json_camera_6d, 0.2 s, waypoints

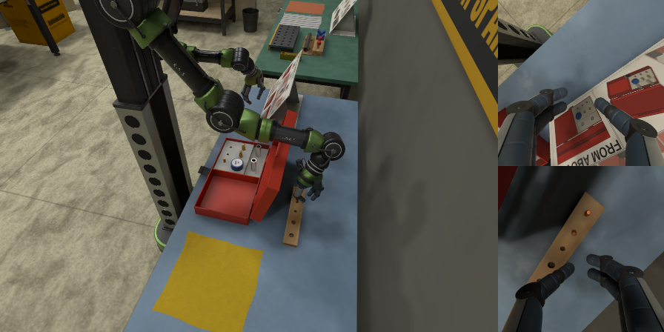R 212 113 1049, 8 66 75, 89 -39 24, 17, tips 0 -18 146, 12 16 147, -12 16 147. L 23 -333 1430, 0 68 74, 84 -40 36, 40, tips 0 29 145, 12 -28 147, -12 -28 147. Base. Camera 947, 0 -68 -74
{"right": {"position": [0.212, 0.113, 1.049], "rotation": [-0.451, -0.644, 0.618, 0.889, -0.388, 0.244], "gripper": 0.017, "thumb": [0.000, -0.018, 0.146], "index": [0.012, 0.016, 0.147], "middle": [-0.012, 0.016, 0.147]}, "left": {"position": [0.023, -0.333, 1.430], "rotation": [-0.539, -0.618, 0.572, 0.842, -0.398, 0.364], "gripper": 0.040, "thumb": [0.000, 0.029, 0.145], "index": [0.012, -0.028, 0.147], "middle": [-0.012, -0.028, 0.147]}, "base": [0.000, 0.000, 0.000]}

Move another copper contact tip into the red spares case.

{"right": {"position": [0.195, 0.114, 1.083], "rotation": [-0.272, -0.720, 0.638, 0.960, -0.253, 0.124], "gripper": 0.018, "thumb": [0.000, -0.018, 0.146], "index": [0.012, 0.017, 0.147], "middle": [-0.012, 0.017, 0.147]}, "left": {"position": [0.023, -0.332, 1.430], "rotation": [-0.538, -0.618, 0.573, 0.843, -0.397, 0.363], "gripper": 0.040, "thumb": [0.000, 0.029, 0.145], "index": [0.012, -0.028, 0.147], "middle": [-0.012, -0.028, 0.147]}, "base": [0.000, 0.000, 0.001]}
